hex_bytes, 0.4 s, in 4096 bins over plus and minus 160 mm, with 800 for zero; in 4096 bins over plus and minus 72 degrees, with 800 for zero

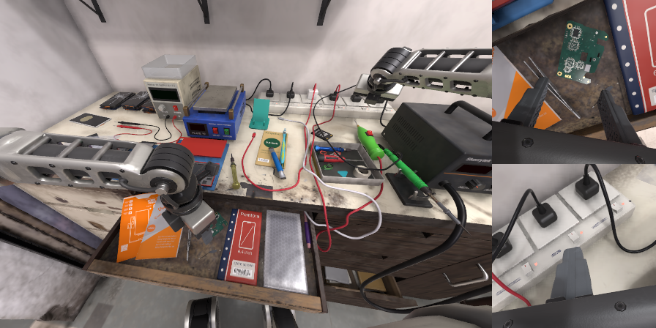R 439 250 574, 43 66 62, 83 -2 -56, 0. L -113 388 169, 0 100 0, 74 0 -68, 59. Base. Head -8 45. Camera 432, 0 71 71, 100 0 0

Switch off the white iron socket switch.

8147F588780381281EFF5800800800800800800759800800800800800
